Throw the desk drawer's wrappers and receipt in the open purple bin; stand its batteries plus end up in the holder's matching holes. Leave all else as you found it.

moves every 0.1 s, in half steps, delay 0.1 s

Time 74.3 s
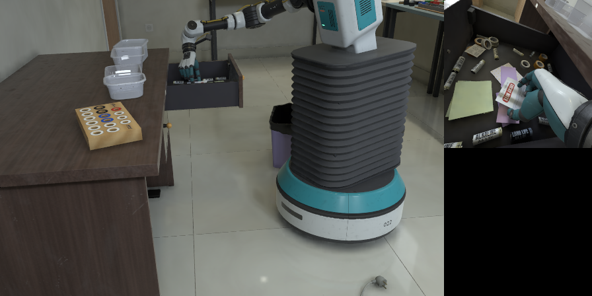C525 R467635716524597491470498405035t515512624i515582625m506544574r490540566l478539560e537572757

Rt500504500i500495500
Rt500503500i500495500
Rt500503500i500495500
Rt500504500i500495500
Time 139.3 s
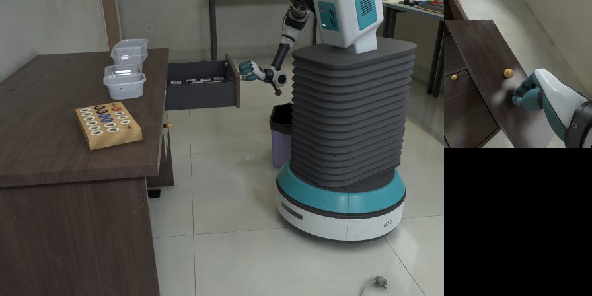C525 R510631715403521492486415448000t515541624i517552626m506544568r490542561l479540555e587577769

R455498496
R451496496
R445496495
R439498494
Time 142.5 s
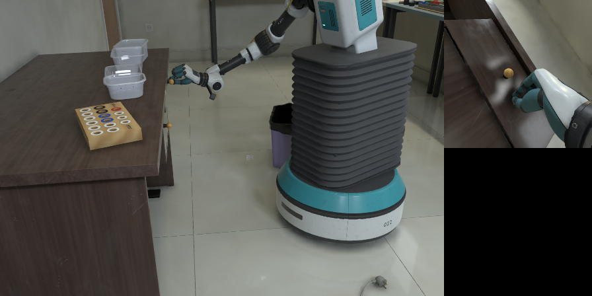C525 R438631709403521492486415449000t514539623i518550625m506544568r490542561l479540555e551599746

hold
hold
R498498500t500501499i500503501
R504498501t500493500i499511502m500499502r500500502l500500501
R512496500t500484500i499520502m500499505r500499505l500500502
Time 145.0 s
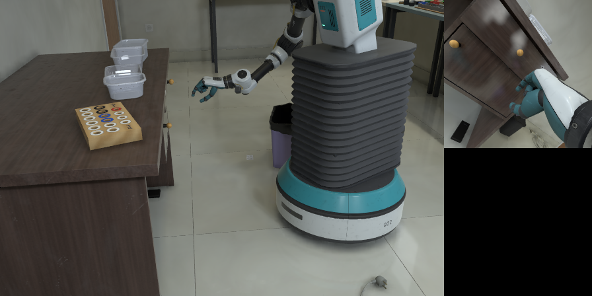C525 R473657710440579506420440492018t515524624i515571626m507543574r490540566l479539560e582604751

R582588497473516447500
R586588494475512447500
R590586494477510449500
R593584489479508450500
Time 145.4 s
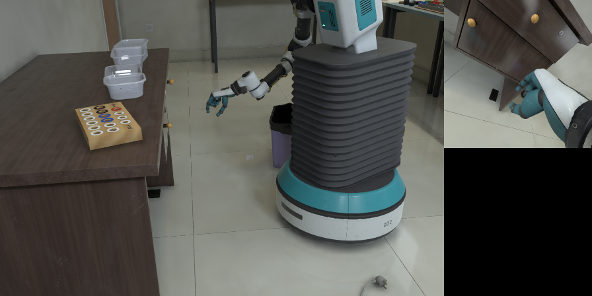C525 R490675708470595495405471508018t515524624i515571626m507543574r490540566l479539560e594608745

R597582489483506452500
R601580484485500452500
R603576482490496453500
R602570480492490455500
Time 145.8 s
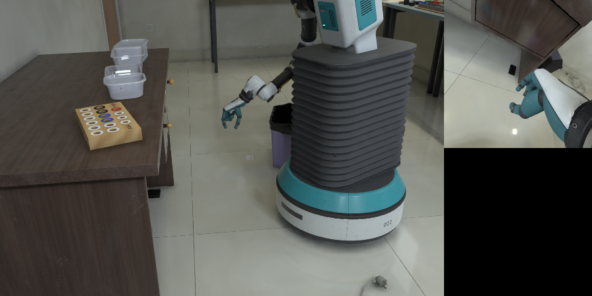C525 R510691705502599485401504511018t515524624i515571626m507543574r490540566l479539560e601610740

R596558479492488459500
R586548482493486463500
R569536485494486471500
R553526489497488478500
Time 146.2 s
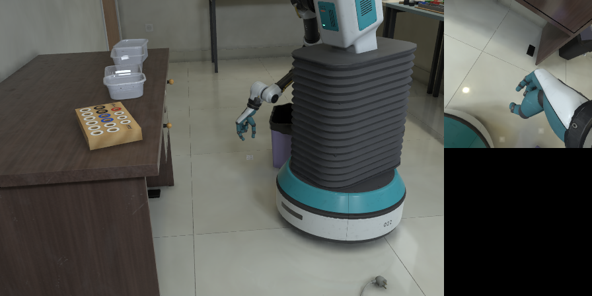C525 R528702701527595482404528502018t515524624i515571626m507543574r490540566l479539560e605611736

R535514491498492486500
R518504496
hold
hold
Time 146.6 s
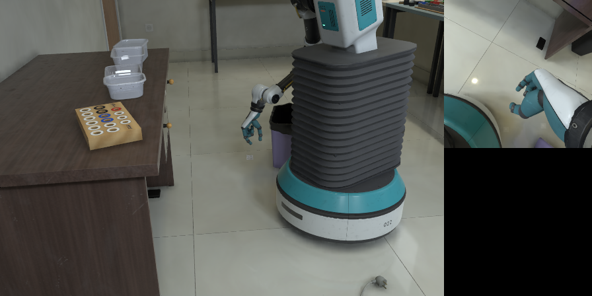C525 R533704700534592482406534498018t515524624i515571626m507543574r490540566l479539560e606612735

hold
hold
hold
R498498500
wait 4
B502500496
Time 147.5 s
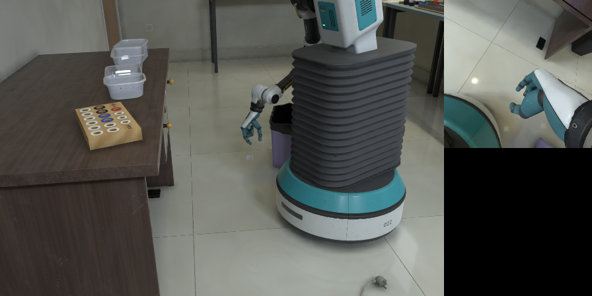C525 R533704700534592482406534498018t515524624i515571626m507543574r490540566l479539560e605612735

B506499490
B510498483
B515498475
B519497468
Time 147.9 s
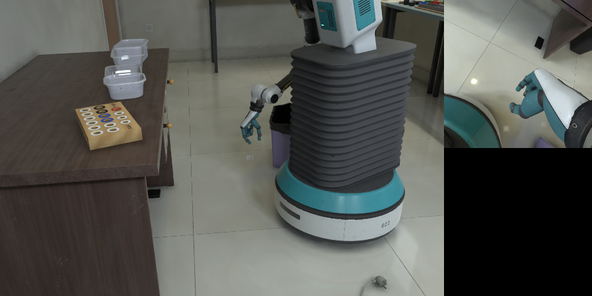C525 R531704703533592481406534502018t515524624i515571626m507543574r490540566l479539560e605612735

B523496461
B526496455
B529495448
B533494442
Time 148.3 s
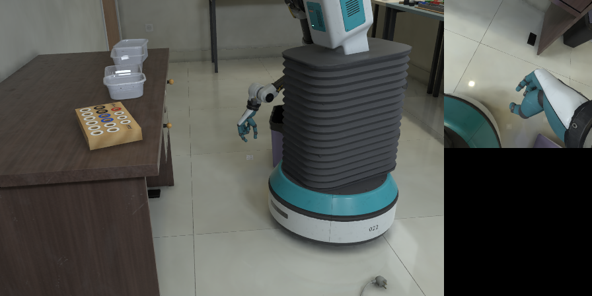C525 R527704710531592477407534513018t515524624i515571626m507543574r490540566l479539560e604612733

B536493438
B539493433
B541492428
B543491424
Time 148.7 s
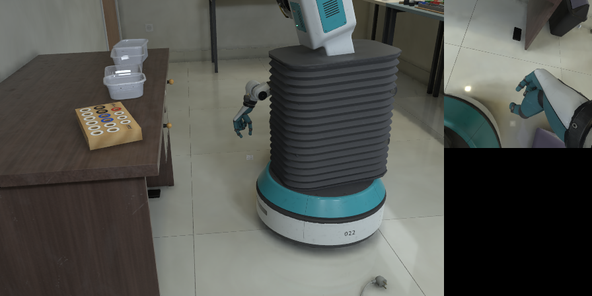C525 R522704723526592472411534530018t515524624i515571626m507543574r490540566l479539560e601612731

B545490420
B547490419
B548490416
B548490415
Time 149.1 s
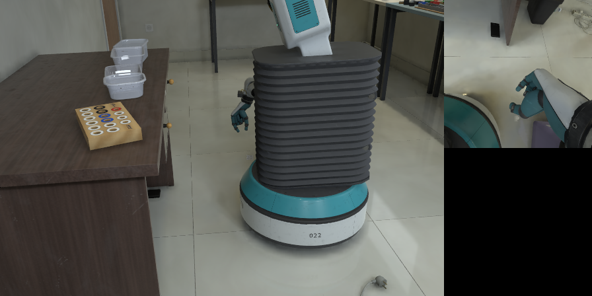C525 R519704743517592466422534553018t515524624i515571626m507543574r490540566l479539560e598612730

B549490413
B549490414
B550490414
B549490415
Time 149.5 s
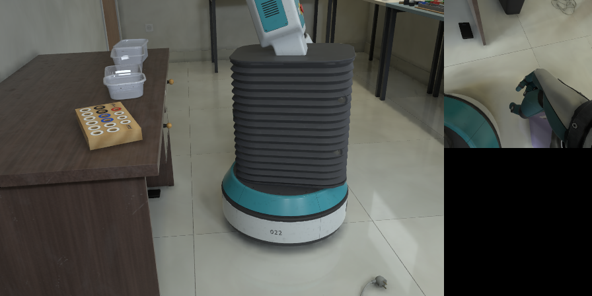C525 R521704762508592463438534571018t515524624i515571626m507543574r490540566l479539560e595612729

B548490417
B545490420
B544491423
B542491426
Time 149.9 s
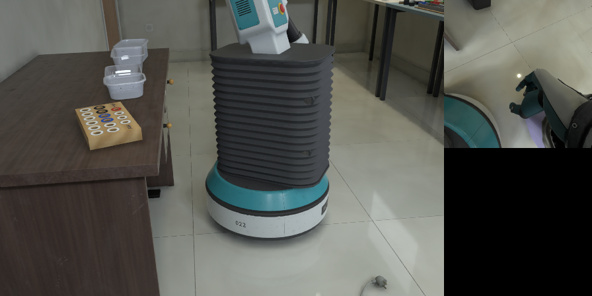C525 R528704778499592462457534583018t515524624i515571626m507543574r490540566l479539560e591612729

B540492430
B537493435
B535494440
B531494446
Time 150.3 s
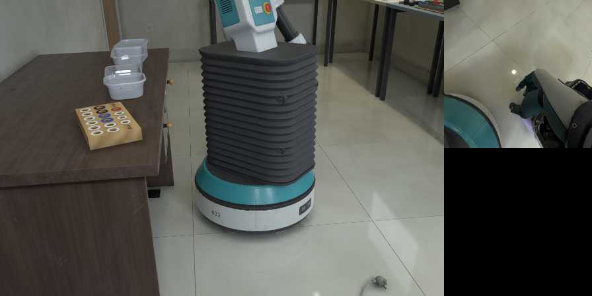C525 R535704789493592463472534590018t515524624i515571626m507543574r490540566l479539560e589612729

B528495452
B524496458
B520497464
B516498472
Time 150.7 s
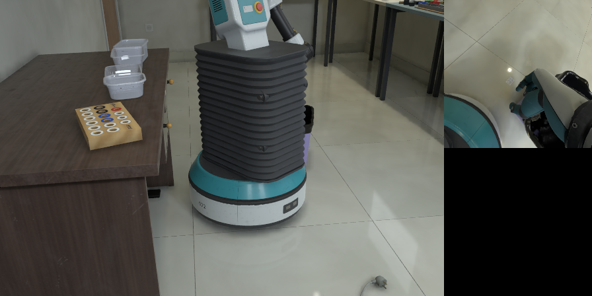C525 R542704797487592464485534593018t515524624i515571626m507543574r490540566l479539560e587612730

B512498479
B508499486
hold
hold
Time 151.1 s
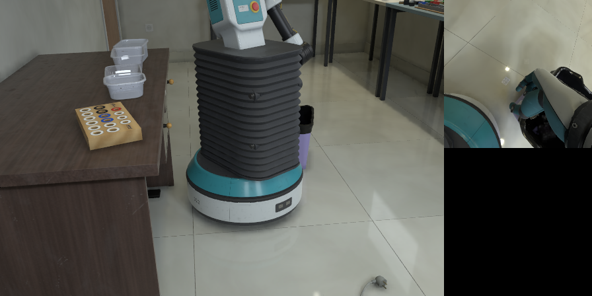C525 R545704800485592465490534593018t515524624i515571626m507543574r490540566l479539560e586612730

hold
hold
hold
R500496500
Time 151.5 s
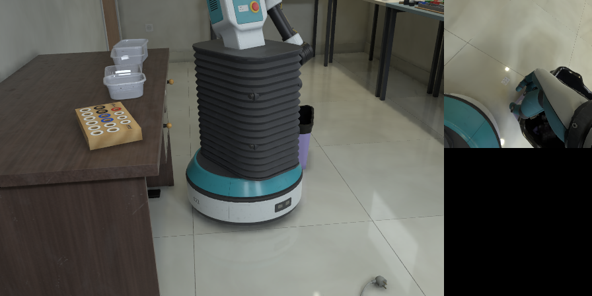C525 R544704799486592465490534593018t515524624i515571626m507543574r490540566l479539560e586612730

R500494500
Re512506501
Re518512501
Re526516503
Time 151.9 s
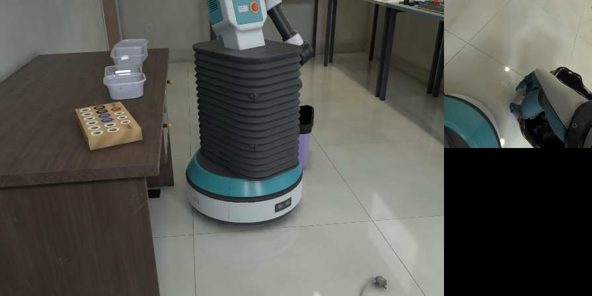C525 R545704799486592465490534593018t515524624i515571626m507543574r490540566l479539560e588613730

Re530516507
R498494500e534516511
Re539514515
Re541510519
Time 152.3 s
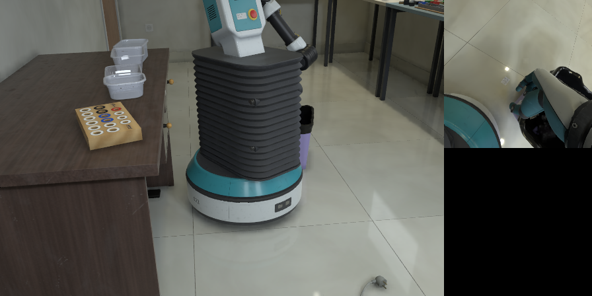C525 R545704799486593465490534593018t515524624i515571626m507543574r490540566l479539560e594616732

Re541506523
Re539502527
R500498498e537498529
Re530496528
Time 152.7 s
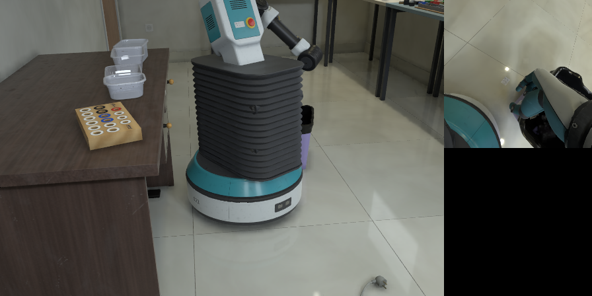C525 R545704799486592465490534593018t515524624i515571626m507543574r490540566l479539560e601617736

Re524496524
R500498498
hold
hold
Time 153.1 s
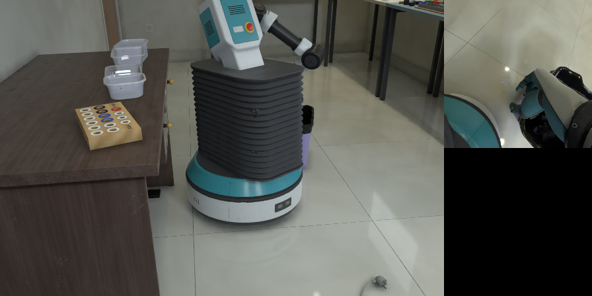C525 R544704799486593465490534594018t515524624i515571626m507543574r490540566l479539560e604616739

B501500500
B507497504
R500498500 B517492510
B530487517
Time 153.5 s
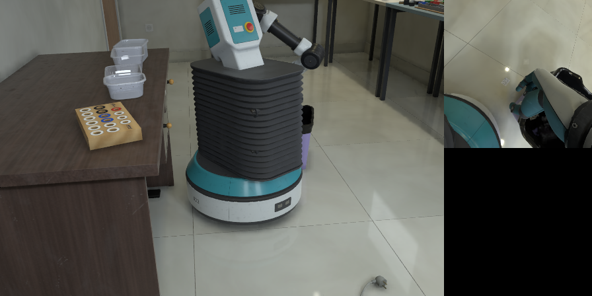C525 R543704803486593465488533594018t515524624i515571626m507543574r490540566l479539560e603616743

B540484522
B546482526
B547481527
B544482525
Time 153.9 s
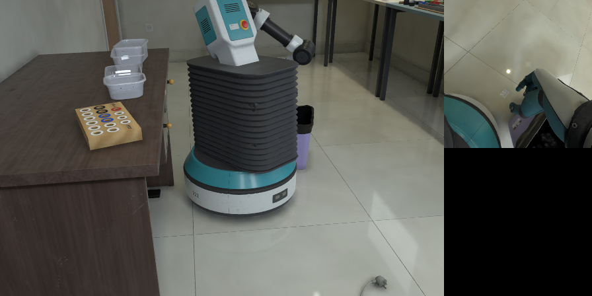C525 R529704826489592463481534592018t515524624i515571626m507543574r490540566l479539560e595616768

B537484521
B528488516
B516494509
hold
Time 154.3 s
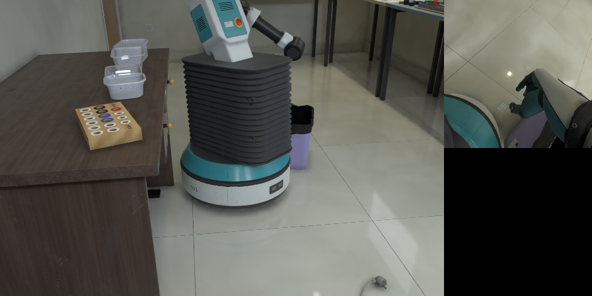C525 R521704837490592463477534591018t515524624i515571626m507543574r490540566l479539560e588616785

hold
hold
hold
hold
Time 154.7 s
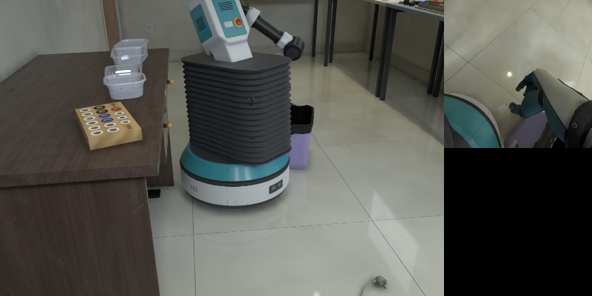C525 R521704836490592463477534591018t515524624i515571626m507543574r490540566l479539560e588616784

hold
hold
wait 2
Rt515508500i500509501m500500502r500500501
Rt539525493i501537496m498511532r499500517l500499506
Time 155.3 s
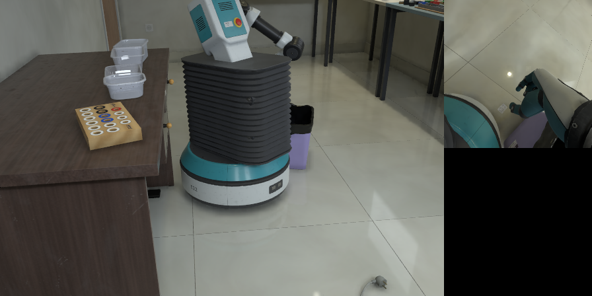C525 R521704836490592463477534591017t525528624i515577627m506543577r490540567l479539560e588616784

Rt549543478i506558483m495555551r496527548l496507529
Rt535556462i510554476m498599528r493579546l487540543
Rt502557456m500595492r494597513l479577521
Rt488537471i506512490r496573482l484570497
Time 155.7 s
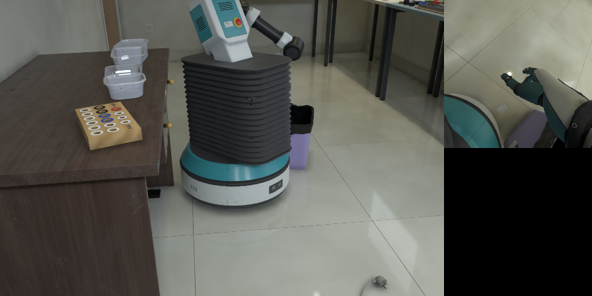C525 R521704836490592463477534591033t566594581i524638604m504645611r483626613l461598603e588616784

Rt489517487i503505494m501512490r500522488l495535487
Rt495505496i501497502m501496503r500504497l500511491
Rt501498502i498473512m501478513r501490507l502502498
Rt503496504i497451509m500456512r502470510l504486506
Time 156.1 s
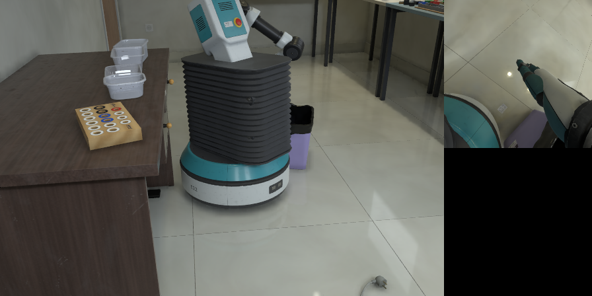C525 R521704837490592463477534591018t558602575i526630608m505641612r483635606l460618590e588616784

Rt504495504i498451497m500447501r503451505l507464508
Rt505496502i499471492m500460492r503455495l506460500
Rr501476493l504473495
Rt502498501i500497498l502487496
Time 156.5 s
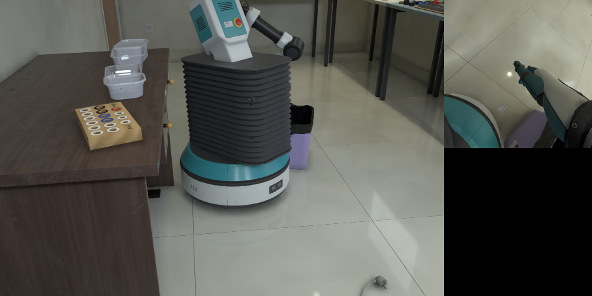C525 R521704836490592463477534591000t564597579i523581606m505585611r486581608l467573594e588616784

Ri500499499r500497497l501494497
Rt502495505l501496498
Rt503496503
Rt503496502
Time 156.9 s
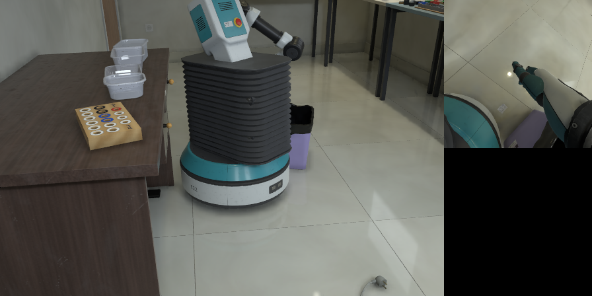C525 R521704836490592463477534591000t566593583i523580605m505584611r487578605l469569591e588616784

Rt503497501
Rt503497501
Rt503497501
Rt504497501
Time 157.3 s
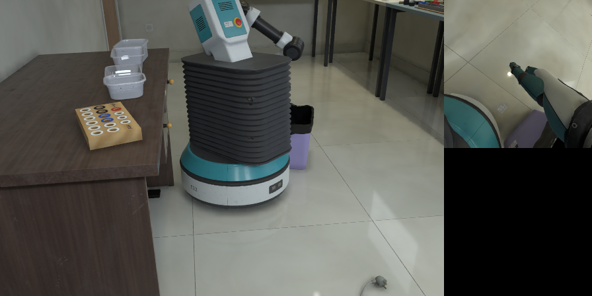C525 R521704836490592463477534591000t570589584i523580605m505584611r487578605l469568591e588616784

Rt504497500
Rt504497500
Rt503497500
Rt503497501
Rt503497500
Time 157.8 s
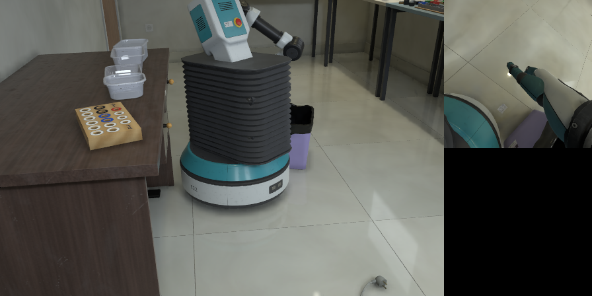C525 R521704836490592463477534591000t574585584i523580605m505584611r487578605l469568591e588616784

Rt503497500
Rt503497500
Rt503497500
Rt503497500
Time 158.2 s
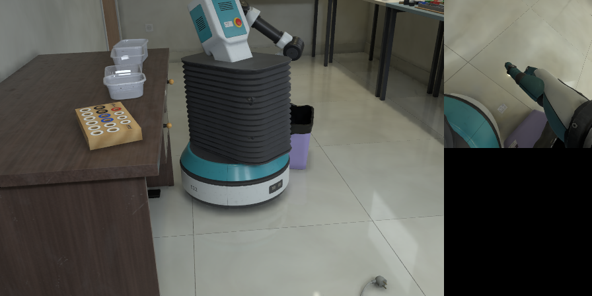C525 R521704836490592463477534591000t579581584i523580605m505584611r487578605l469568591e588616784

Rt503496500
Rt503496500
Rt503496500
Rt503496500
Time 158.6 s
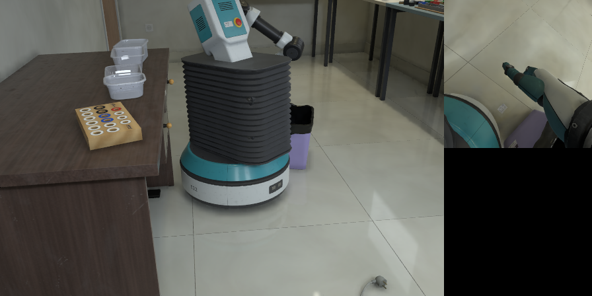C525 R521704836490592463477534591000t582577584i523580605m505584611r487578605l469568591e588616784

Rt503496500
Rt503496500
Rt503496500
Rt503496500
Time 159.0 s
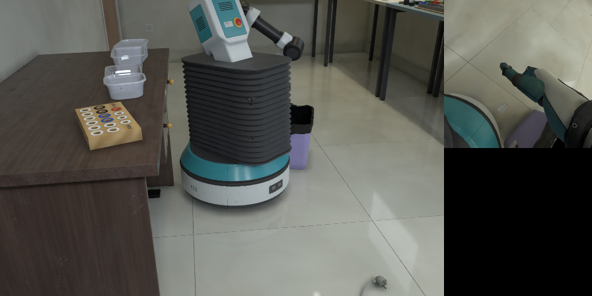C525 R521704836490592463477534591000t586572584i523580605m505584611r487578605l469568591e588616784

Rt503496500
Rt503496500
Rt503496500
Rt502496500
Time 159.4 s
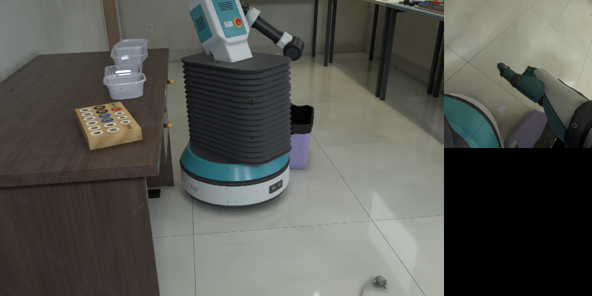C525 R521704836490592463477534591000t590567584i523580605m505584611r487578605l469568591e588616784

Rt502496500
Rt502496500
Rt502496500
Rt502496500
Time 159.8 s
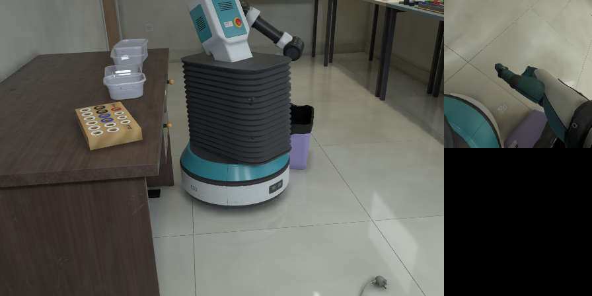C525 R521704836490592463477534591006t592562584i523580605m505584611r487578605l469568591e588616784

Rt502496500
Rt502496500
Rt502496500
R502502496t499490508
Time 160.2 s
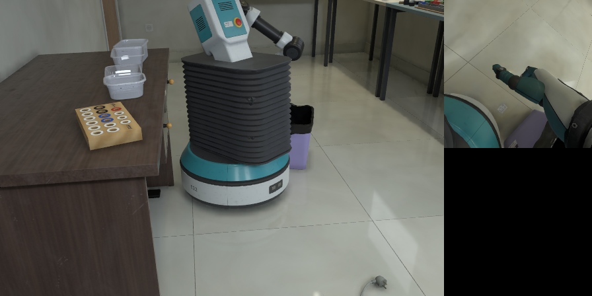C525 R521704836490592463477534591011t595556584i523580605m505584611r487578605l469568591e588616784

R517532494
R532566490498500498500t497493507
R542586487t497496505
R542586487498500498500
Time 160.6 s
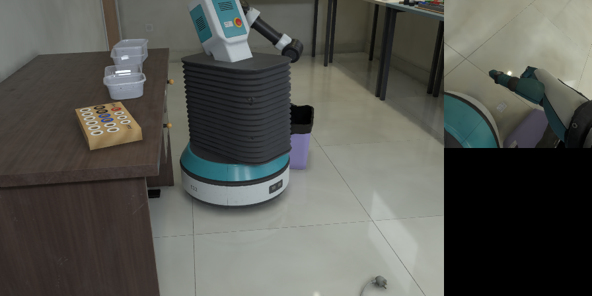C525 R526715835491592462478535591020t592547593i523580605m505584611r487578605l469568591e585620780

R529554492498500498500
hold
R502500500
hold
